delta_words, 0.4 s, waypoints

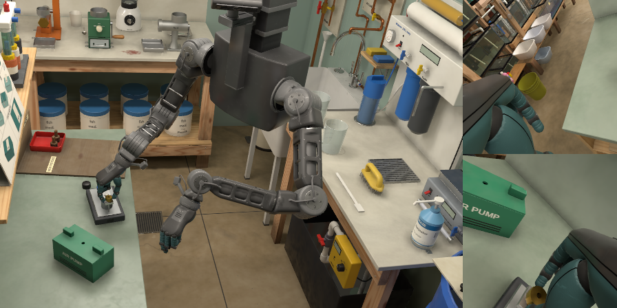R -299 1236 1543, -1 100 1, -85 0 -52, 14, tips 15 26 125, 15 66 125, 7 45 63, -10 42 56. L -50 1154 1233, 0 100 -1, 54 1 84, 16, tips 15 -25 124, 15 -69 126, 7 -43 74, -10 -40 66. Base. Camera 1342, 6 54 84, 99 -12 0

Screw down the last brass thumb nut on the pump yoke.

R down 1 away 1 ccw 48 tipright 1 open 1t499501500i500501500m500499504r500499504 L right 0 close 1t500500500i500500500m499500500r500500500 B500500500
